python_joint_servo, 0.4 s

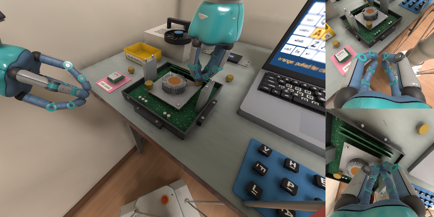R joints 111 49 -127 128 86 -42 -99, 331 -192 910, 1 0 -100, -98 -22 -1, 0, tips 0 -5 124, 8 0 124, 0 6 124, -8 0 124. L joints 38 41 -48 103 -79 63 -106, 366 59 907, -22 -79 -57, -80 -19 57, 14, tips 0 14 123, 13 0 123, 0 -14 123, -14 0 123. Torso joints 477. Base. Head -21 50. Camera 147 -27 1066, 60 -23 -77, -36 -93 0
right.servo_j([1.934, 0.848, -2.209, 2.240, 1.509, -0.740, -1.733])
right.gripper.move(0.000)
right.move_thumb(0.000, -0.005, 0.124)
right.move_index(0.008, 0.000, 0.124)
right.move_middle(0.000, 0.006, 0.124)
right.move_ring(-0.008, 0.000, 0.124)
left.servo_j([0.669, 0.722, -0.833, 1.800, -1.378, 1.092, -1.849])
left.gripper.move(0.014)
left.move_thumb(0.000, 0.014, 0.123)
left.move_index(0.013, 0.000, 0.123)
left.move_middle(0.000, -0.014, 0.123)
left.move_ring(-0.014, 0.000, 0.123)
torso.move(0.477)
base.move(0.000, 0.000, 0.000)
head.move(-0.372, 0.873)

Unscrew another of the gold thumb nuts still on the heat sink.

right.servo_j([1.916, 0.832, -2.219, 2.226, 1.489, -0.722, -2.661])
right.move_thumb(0.000, 0.001, 0.121)
right.move_index(0.000, 0.000, 0.121)
right.move_middle(0.000, -0.001, 0.120)
right.move_ring(0.001, 0.000, 0.121)
left.servo_j([0.670, 0.720, -0.832, 1.795, -1.376, 1.094, -1.851])
left.move_index(0.014, 0.000, 0.123)
